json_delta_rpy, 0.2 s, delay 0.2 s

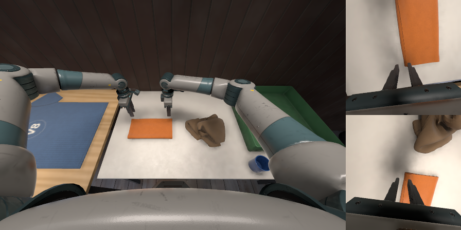R 612 28 77, -5 0 -100, -100 -1 5, 30. L 609 283 76, -5 0 -100, -100 -1 5, 31. Base. Head 0 54. Camera 130 2 727, 58 0 -82, 0 -100 0

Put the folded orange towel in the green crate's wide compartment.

{"right": {"position": {"x": -12.2, "y": 1.1, "z": -10.9}, "rotation": {"roll": 0.0, "pitch": 1.5, "yaw": 0.0}, "grip": 0.47}, "left": {"position": {"x": -11.5, "y": -0.7, "z": -11.1}, "rotation": {"roll": 0.0, "pitch": 1.5, "yaw": 0.0}, "grip": 0.47}}
